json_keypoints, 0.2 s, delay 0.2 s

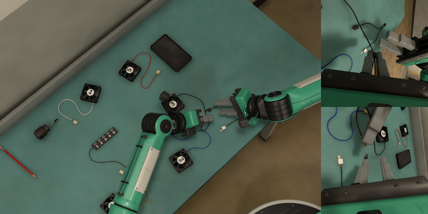R 570 86 85, 55 53 -64, 68 17 72, 26. L 554 142 83, -7 -81 -59, -29 -54 79, 9. Base. Camera 143 454 1489, 34 -13 -93, -44 -90 -4
{"right": {"points": [504.3, 22.4, 162.2, 554.4, 82.6, 68.4, 585.9, 90.3, 101.6]}, "left": {"points": [561.9, 239.4, 153.5, 549.2, 134.5, 94.7, 557.8, 150.4, 71.7]}, "base": [0.0, 0.0, 0.000]}

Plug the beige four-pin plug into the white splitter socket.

{"right": {"points": [506.5, 48.6, 166.6, 521.9, 71.3, 47.5, 564.4, 80.3, 63.7]}, "left": {"points": [529.2, 227.8, 144.0, 519.9, 141.5, 60.5, 536.6, 149.4, 52.8]}, "base": [0.1, 0.1, 0.000]}
